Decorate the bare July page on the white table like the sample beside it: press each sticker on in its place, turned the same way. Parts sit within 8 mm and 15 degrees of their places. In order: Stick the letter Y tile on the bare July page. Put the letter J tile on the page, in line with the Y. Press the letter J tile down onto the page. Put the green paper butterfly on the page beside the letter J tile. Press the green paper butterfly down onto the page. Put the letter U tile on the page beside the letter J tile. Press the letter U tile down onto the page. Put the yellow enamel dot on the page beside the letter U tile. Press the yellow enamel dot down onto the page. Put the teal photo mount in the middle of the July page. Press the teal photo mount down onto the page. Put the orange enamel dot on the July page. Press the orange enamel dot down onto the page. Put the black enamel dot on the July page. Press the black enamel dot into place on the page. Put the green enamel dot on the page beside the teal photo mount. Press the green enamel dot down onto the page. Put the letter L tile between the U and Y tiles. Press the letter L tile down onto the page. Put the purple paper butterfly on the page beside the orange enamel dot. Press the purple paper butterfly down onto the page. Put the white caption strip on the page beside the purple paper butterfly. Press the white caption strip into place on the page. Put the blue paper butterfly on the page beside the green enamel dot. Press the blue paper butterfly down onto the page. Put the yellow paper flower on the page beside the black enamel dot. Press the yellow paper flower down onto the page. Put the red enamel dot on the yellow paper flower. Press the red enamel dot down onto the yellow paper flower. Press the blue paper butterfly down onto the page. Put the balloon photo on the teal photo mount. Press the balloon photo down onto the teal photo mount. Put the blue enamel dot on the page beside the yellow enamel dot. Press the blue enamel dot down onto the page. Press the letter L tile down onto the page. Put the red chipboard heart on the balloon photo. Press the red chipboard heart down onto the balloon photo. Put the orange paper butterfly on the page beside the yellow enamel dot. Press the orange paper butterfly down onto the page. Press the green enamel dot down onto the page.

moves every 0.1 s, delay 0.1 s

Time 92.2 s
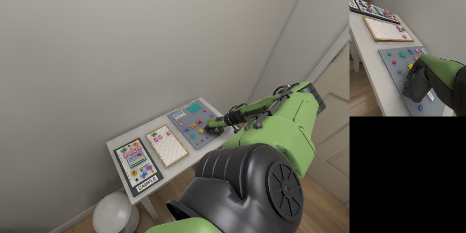C548 R555674373500600498408501540001t518534607i519556608m506543566r490541558e584568325 E449548

R500499500
hold
R497497501499500501500t501507497m500502499r500501499
R492492502498499503500
R484486504496498505500
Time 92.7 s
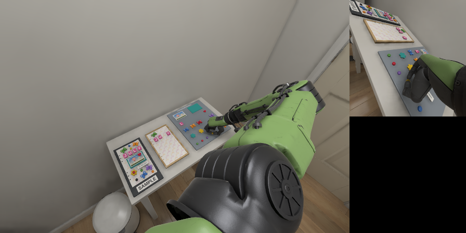C548 R555674373499600497408501540001t517534606i518556608m506544563r490542556e584568325 E449548

R475481505494497506500
R467477505493498505500
R461476505492499504500
R457477505492500503500
R455478505493501503500
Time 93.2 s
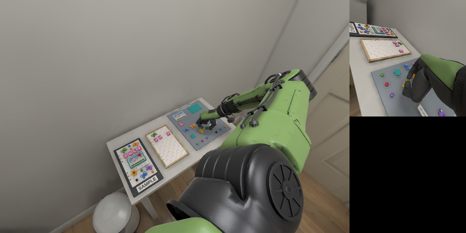C548 R540664376491599486407497537002t517534607i518556608m506545563r490542556e578563331 E449548

R455479505495502501500
R455480504496503500500
R454481503497504499500
R453481502499506498500
R453481502501507497500
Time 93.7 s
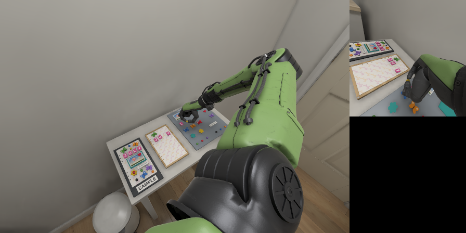C548 R515652378489597476409499541002t518534607i518556608m506545563r490542556e568553340 E449548

R453481500503508497500
R454483499505509496500
R456484498507510496500
R462486496509511496500
R471490495510510496500
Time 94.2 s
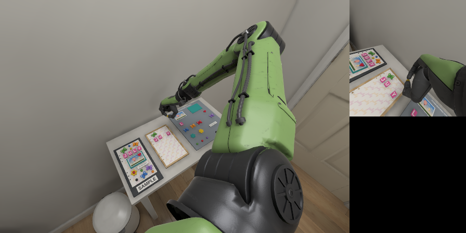C548 R490643378493599485417502555002t518534607i518556608m506545563r490542556e553540346 E449548

R481494495510507496500
R490498496508505497500
R496500498505503499500
R499500499
hold
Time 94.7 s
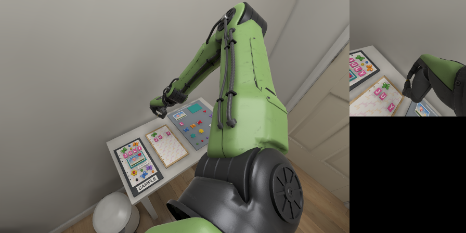C548 R481640377498600500424498565002t518534607i518556608m506545563r490542556e541532348 E449548

hold
hold
R500502500
R500507500e500507500
R500513500e498513500
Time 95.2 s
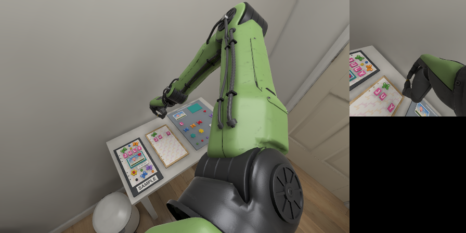C548 R481640376498600500424498565002t518534607i518556608m506545563r490542556e541532348 E449548

R499519500e497517500
R499525500e495521501
R499528500500500500500e493522501
R499527501e495522501
R499525501e497522500
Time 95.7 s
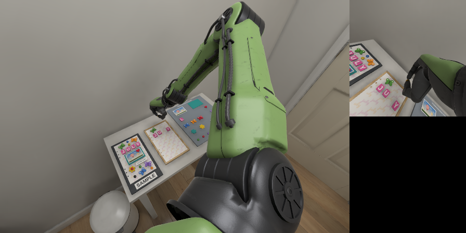C548 R481641376499600500425499566002t518534607i518556608m506545563r490542556e539532348 E449548

R499525500e498522500
R499525500e499522500
R499524500e500522500
R499523500e501522500
R499523500e501522500
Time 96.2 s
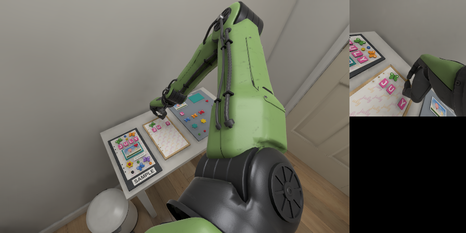C548 R481641376499600500425500566002t518534607i518556608m506545563r490542556e539532348 E449548

R499522500e501522500
R499519500e505522499
R499513500e506517499
hold
hold
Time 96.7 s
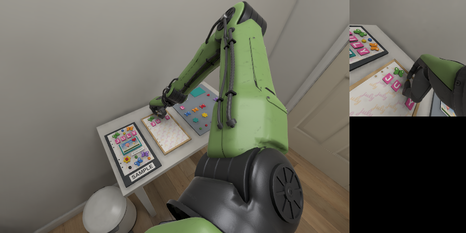C548 R480640377498600500424498565002t518534607i518556608m506545563r490542556e540532348 E449548

hold
hold
hold
R500504500500501498500
R500506500500501497500
R499505500500501498500
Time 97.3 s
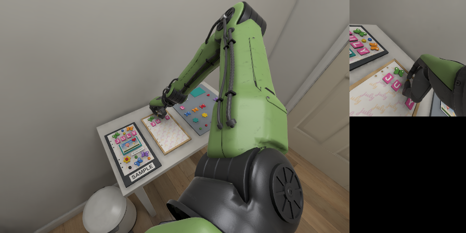C548 R480641377499600500425499566002t518534607i518556608m506545563r490542556e537532348 E449548

R500504500500501499500t500505498i501494497r500501500
R500502500500500499500t500502499i500498499r500501500
Rt500499500i500501500r500499500
Rt500498500i500503500r500499500
R500500499t500496501i499504500
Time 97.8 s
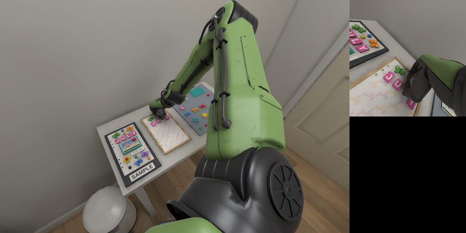C548 R480642377501600500425501566003t517534606i518557608m506545563r490542556e535532348 E449548

Rt500498500i499505500m500499504r500499504
Rm500498507r500499505
R500500500m500498508r500499506
Rt500501500m500500506r500499506
R500498500500500501500m500500504
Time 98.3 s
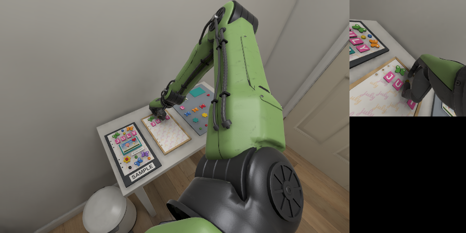C548 R481642377501600500425501566007t517531607i518562608m506543570r490541561e535532348 E449548

R501496499499499502500t500497500i500504500r500500503
R505495497497499505500t500496500m500500502
R509497495495499507500
R510499493495498508500
R509500493495497508500
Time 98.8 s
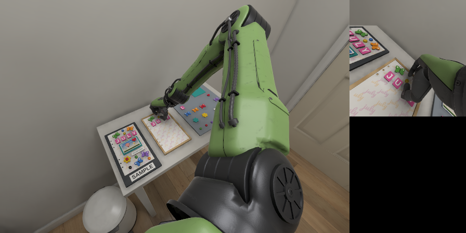C548 R483641375493600495424498565012t517528607i518566608m506543574r490540566e549536346 E449548

R505501495
R501502499498500501500
R499501500499501499500
hold
hold
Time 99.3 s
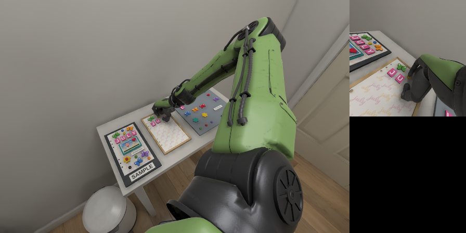C548 R484641373488599491423497564012t517528607i518566608m506543574r490540566e553539345 E449548

hold
hold
R501501500
R502502500499500499500
R501503501499500498500
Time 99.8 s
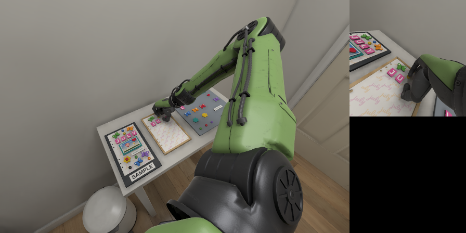C548 R485642373489599490423498564012t517528607i518566608m506543574r490540566e553539346 E449548

R500503501499500497500
hold
R500501499i499500500
hold
hold
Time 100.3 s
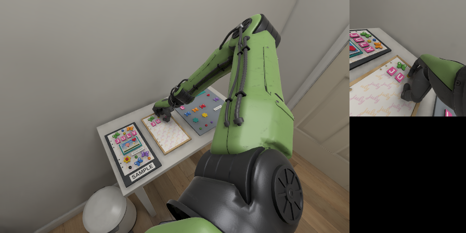C548 R485642374491599489423500564012t517528607i517566607m506543574r490540566e550538346 E449548

R500499500500500501500
R500498499501500502500
R501498499501500502500
hold
R500501500499500499500
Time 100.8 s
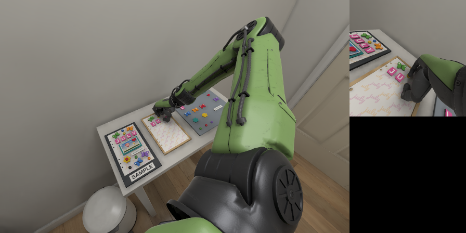C548 R485642373489599490423498564012t517528607i517566608m506543574r490540566e553539346 E449548

R499503500499500497500
R499502500499500498500
hold
R501499500500500501500i500501501
R500498500501500502500
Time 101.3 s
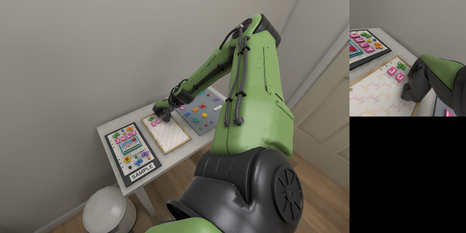C548 R485642374491599489423500564012t517528607i517566607m506543574r490540566e550538346 E449548

R500498500501500502500
hold
R500501500500500499500
R499503500499500497500
R499502500
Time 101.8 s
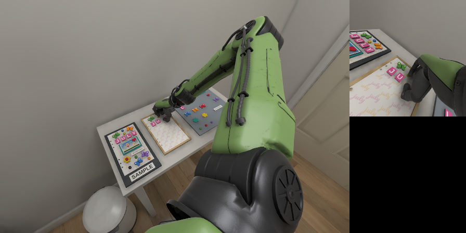C548 R485642374490599490423499564012t517528607i518566608m506543574r490540566e552539346 E449548

hold
R501499499500500501500
R501498499501500503500
hold
hold
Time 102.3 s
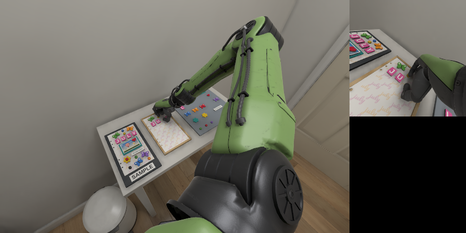C548 R485642373489599490423498564012t517528607i518566608m506543574r490540566e553539345 E449548

R499501500499500498500
R499502500499500497500
R500502500
R501501500
R501499500500500502500
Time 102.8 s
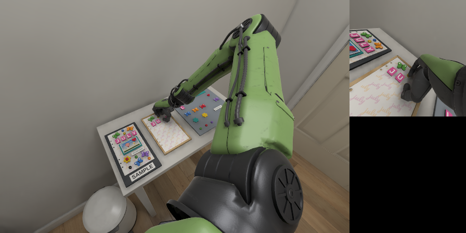C548 R485642374491599490423500564012t517528607i518566607m506543574r490540566e550538346 E449548

R500497500501500503500
R500497499502500503500
R499497500
R495498504499502496500
R489500508497504492500
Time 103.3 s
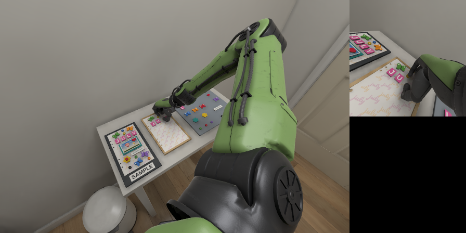C548 R484641374490599491424498565012t517528607i518566608m506543574r490540566e550538346 E449548

R489503505498503493500
R495505501499502496500
R501504500
R502503499
R501502498
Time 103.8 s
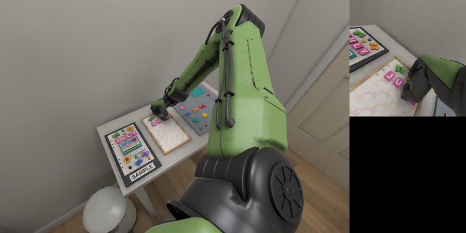C548 R482642375496599489427505568012t517528607i518566608m506543574r490540566e540533348 E449548

R501501498
R501500499
hold
hold
R499500500i500498499
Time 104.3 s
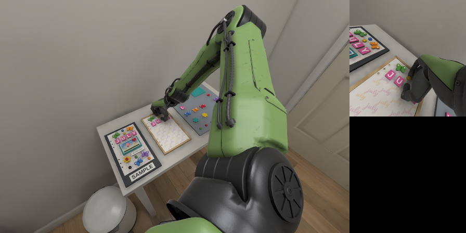C548 R482643375496599489426505568013t517528607i517567608m506543574r490540566e541534348 E449548

R499500501500500499500
R499500501
hold
R501500499
R502500499500500501500i500500501
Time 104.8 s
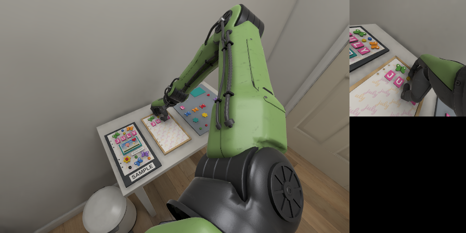C548 R482643375497599489426505568012t517527607i517566607m506543574r490540566e540533348 E449548

hold
hold
R500500499i500499500
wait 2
R499500500i500499499
R499499501
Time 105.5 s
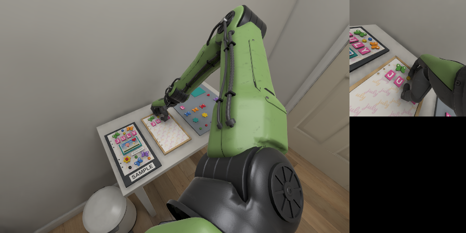C548 R482643375496599489426505568012t517527607i517566608m506543574r490540566e540534348 E449548

R499498501
R499496501501499501500
R499495500502499502500
R500494499502499502500
R500494500502498503500
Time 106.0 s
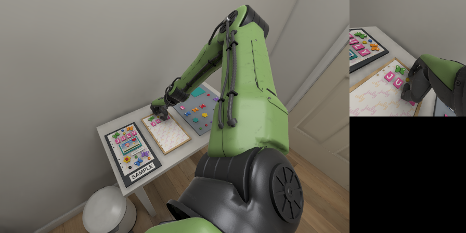C548 R482641375494599490426502567012t517527607i517566607m506543574r490540566e542534348 E449548

R500493501501498504500t499496500i499505501
R501494504498498504500t498490500i499511500
R503493508496498504500i499509500
R507491514494498505500
R511487520493497506500t500497500i499503500
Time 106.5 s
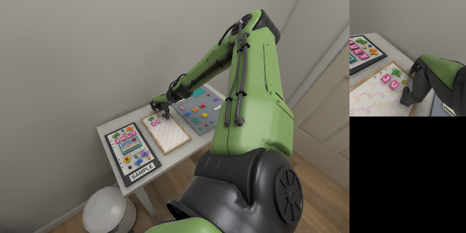C548 R483637379486598486423499564027t516518607i516576608m506543574r490540566e551536346 E449548

R518483527492497506500t500492508i499508509
R525480531492498506500t499493508
R530479532493499505500
R533479531495500504500t500498502i500501501
R535479530497501502500
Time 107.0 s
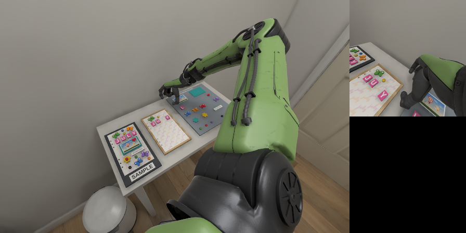C548 R496626395477593473421498561039t515510615i515584616m506543574r490540566e557540344 E449548

R535480528
R535481527500503499500
R536482527501505498500
R537482527502506497500
R538483526503507496500
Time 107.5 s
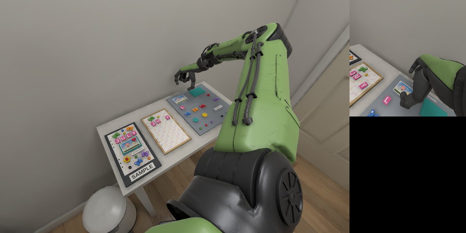C548 R514617409476593474424499565039t515510615i515584616m506543574r490540566e558541344 E449548

R538484526504508495500
R538487526505509494500
R534491525505510493500
R530496522505510492500
R521501516505508493500
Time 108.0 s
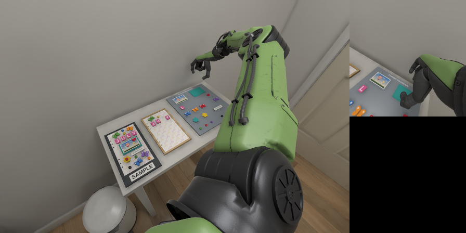C548 R536610424484598486438501578039t515510615i515584616m506543574r490540566e557543345 E449548

R512504510504505495500
R506503505
R502501502501501499500
hold
hold
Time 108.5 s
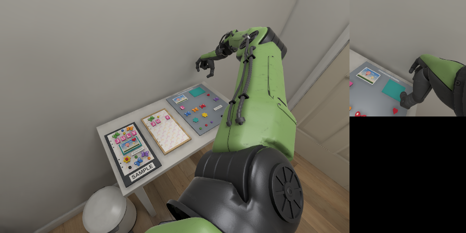C548 R540611427487599490441501581039t515510615i515584616m506543574r490540566e557544345 E449548

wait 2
R499501499
R499507499e500506500
R500514500e500515500
R500521500e500521500
R500526501e501522500
R500525500e501523500
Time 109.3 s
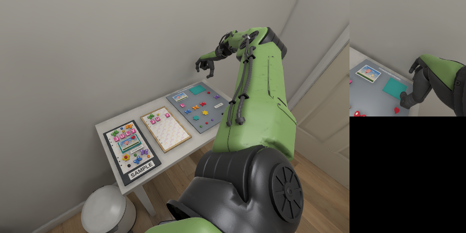C548 R540612427487599490441501581039t515510615i515584616m506543574r490540566e557545345 E449548

R500523500e500522500
R500523501e500522500
R500522501e500522500
R500522500e500522500
R500521500e500522500
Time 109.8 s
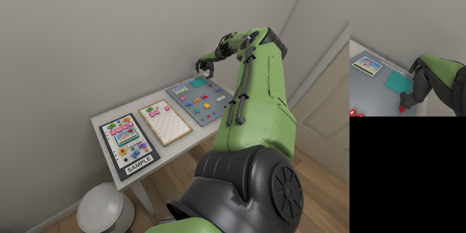C548 R540613427487599490442501581039t515510615i515584616m506543574r490540566e557545345 E449548

R500518500e499521500
R500511501e499515500
hold
hold
hold
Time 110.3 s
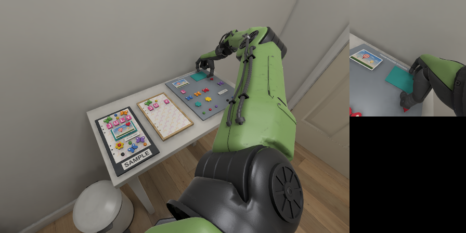C548 R540611427487599490441501581039t515510615i515584616m506543574r490540566e556544345 E449548

hold
hold
R497504503501502498500
R494508506503503497500
R495508505503502498500
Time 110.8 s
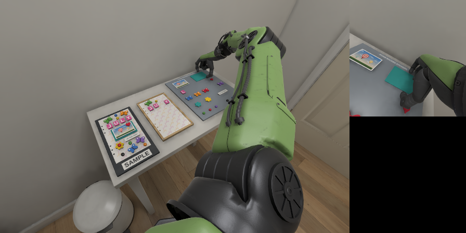C548 R539613429489599492443500582039t515510615i515584616m506543574r490540566e555544345 E449548

R498506502502501499500t500502497i500498497
R500504500t500504500i500496500m500500499
R501503500500501499500t500502497i500497495m500501500
R500503500t500504493i500496492
R500504500i501497493
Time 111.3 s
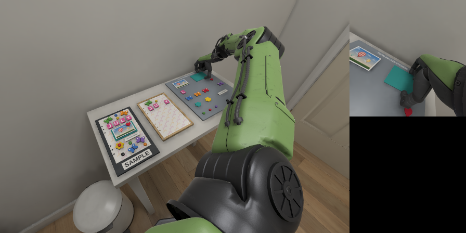C548 R538615429491599494445500583033t516513611i515579610m506544574r490540566e555544346 E449548

Rt500501498i500501501
Rt500503500i500497499m500499499r500500499
Rt501507499i501493498m500500497r500500497
Rt501510498i502490496m500500497
Rt501508497i501492497m500500497r500500497
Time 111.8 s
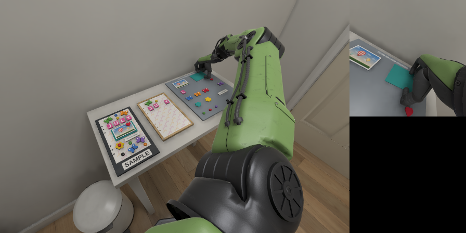C548 R538616429491599494445500583024t516520607i517573607m506544572r490541564e555544345 E449548

Rt500499499i500499501m500500503r500500503
Rt500499500i500498502
Ri500497502m500500503r500500503
R500497500t501503501e500496500
R500490500t501504500i501496500e500490500
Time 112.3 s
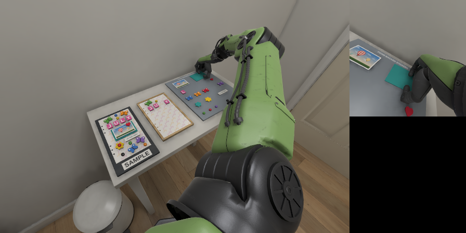C548 R538616429491599494445500583016t517524606i517566608m506544574r490540566e555544345 E449548

R499483500t501504500i501495500e500483500
R499478499t500504500i500495500e500480500
R500473499t500503500i500495500e500477500
R500474499t500503500i500495500e500477500
R500476500t500503500i500495500e500478500
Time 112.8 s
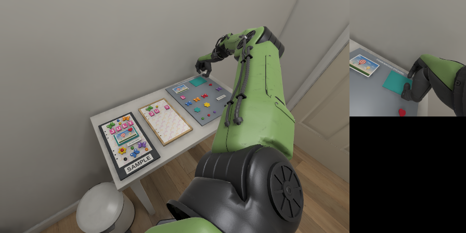C548 R538614429490599493444500583006t517530606i518559608m506544574r490540566e555544345 E449548

R500477499t500504500i500495500e500478500
R500478499t500504500i500495500e500478500
R500477499t500504500i500495500e500478500
R500477499t500504500i500497500e500478500
R500477499t500504500e500478500
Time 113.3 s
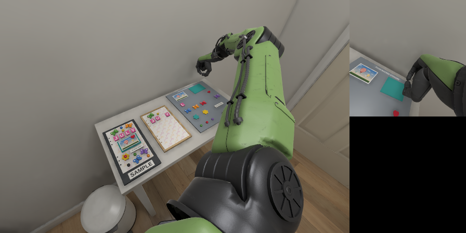C548 R538614429491599493444500583000t517535607i519552608m506544574r490540566e555545345 E449548

R499477499t500504500e500478500
R499478499t500504500e500478500
R500481499t500505500e501479500
R500487499t501502498i501497498e502483499
Rt501502498m500500497r500500498
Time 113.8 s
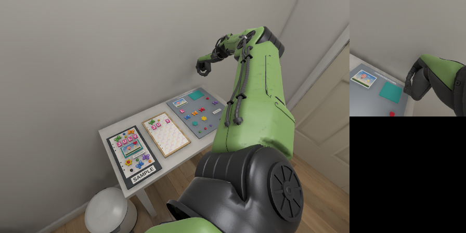C548 R538616429491599494445500583000t517540607i519552608m506544574r490540566e555544345 E449548

Rr500500497
Rm500500497r500500497
Rt500502499m500500497r500500497
Rm500500497
Rr500501498
